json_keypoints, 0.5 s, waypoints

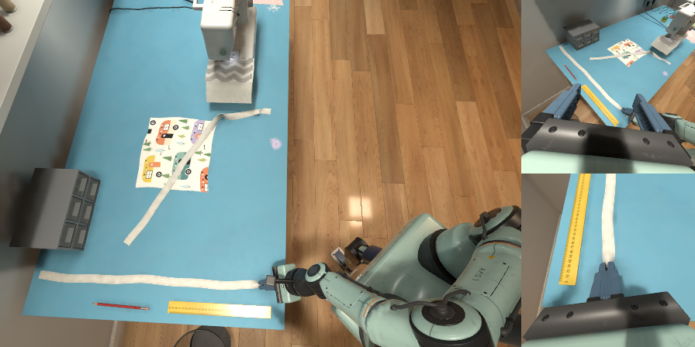R 246 284 768, 36 54 -76, 83 -56 0, 2. L 172 409 1118, 81 -3 -59, -7 -100 -5, 94. Camera 285 237 1646, 25 -20 -95, -67 -74 -2
{"right": {"points": [202.5, 219.8, 859.9, 236.3, 290.4, 768.2, 254.7, 277.9, 768.1]}, "left": {"points": [74.7, 412.9, 1188.5, 167.7, 352.6, 1115.2, 175.6, 466.2, 1120.6]}}

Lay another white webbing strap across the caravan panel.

{"right": {"points": [229.5, 218.9, 935.2, 264.3, 288.2, 843.1, 280.8, 276.9, 843.0]}, "left": {"points": [75.5, 413.7, 1188.3, 168.3, 353.4, 1114.7, 176.2, 467.0, 1119.8]}}
